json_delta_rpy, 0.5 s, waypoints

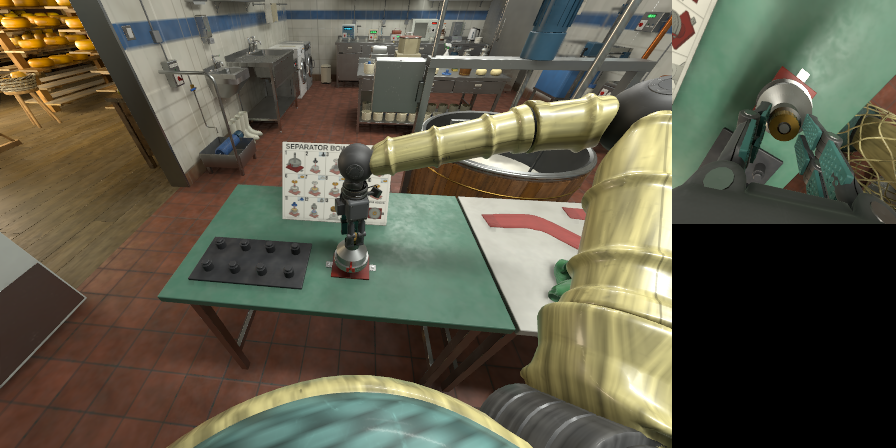R 597 -208 154, 0 0 -100, -100 4 0, 43. Head -16 42. Camera 130 -24 654, 71 -20 -68, -28 -96 0

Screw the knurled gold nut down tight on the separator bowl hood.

{"arm": {"position": {"x": 0.0, "y": 0.9, "z": -0.7}, "rotation": {"roll": 0.0, "pitch": 0.0, "yaw": 17.1}}}
